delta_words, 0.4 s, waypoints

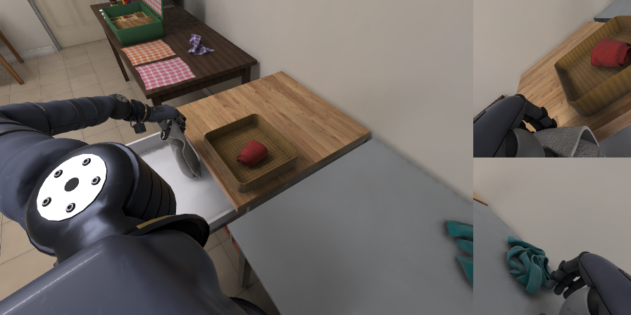R 593 573 -55, 28 83 48, 42 -56 72, 34, tips 15 23 124, 21 71 125, 4 72 125, -13 72 122, -28 74 109. L -217 558 592, 19 97 13, -80 23 -55, 6, tips 11 -40 122, 22 -60 125, 4 -63 125, -13 -57 122, -28 -58 109. Base. Head 50 50. Camera 1450, 0 77 64, 100 0 0

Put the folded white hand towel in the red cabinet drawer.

R right 0 open 1t500500500i500500500m500501500r500501500l500500500 L left 98 down 114 near 61 ccw 2 close 6t506486495i499511496m500505498r500501500l500500500 B500500500 E499500
